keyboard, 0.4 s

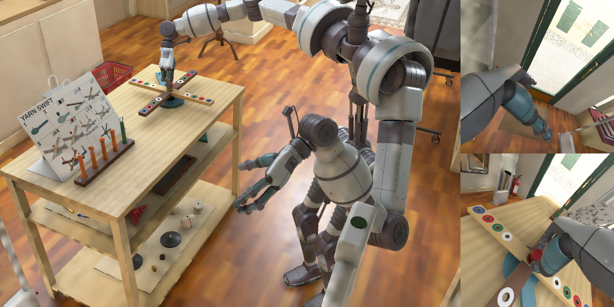R -286 1078 1982, 0 100 -3, -19 -3 -98, 15, tips 21 34 153, 23 83 154, 9 55 80. L 42 800 912, -82 57 12, 8 -10 99, 119, tips 21 14 152, 30 -130 154, 6 -130 154. Base. Camera 1182, 1 61 80, 100 -1 0

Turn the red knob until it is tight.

R> e7 x15
